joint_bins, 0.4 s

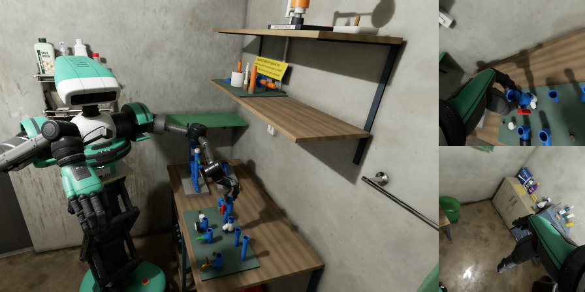R joints 92 48 -61 97 -113 94 -138, 536 -206 501, 0 0 -100, 100 0 0, 96, tips 15 -12 123, 21 106 124, 4 106 125, -13 107 122, -28 104 102. L joints 71 53 -76 90 46 -107 118, 508 378 234, 0 1 -100, -5 -100 -1, 21, tips 15 -28 124, 24 -64 125, 6 -66 125, -10 -43 56, -22 -42 50. Torso joints 387. Base. Camera 1086 -368 939, -61 68 -42, 72 69 7

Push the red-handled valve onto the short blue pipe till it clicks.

129 128 128 127 128 129 128 255 128 128 128 128 128 128 128 128 128 128 128 128 128 128 128 127 171 137 139 141 125 131 18 128 128 128 128 128 128 128 128 128 128 128 128 128 128 128 126 128 128 128
